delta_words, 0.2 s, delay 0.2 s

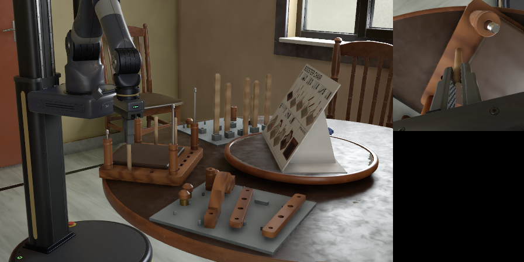R -192 412 1376, 0 100 0, -51 0 86, 11. Base. Camera 535, 0 27 96, 100 -1 0

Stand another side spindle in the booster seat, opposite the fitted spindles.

R down 17 away 1 tipaway 0 close 11 B500500500
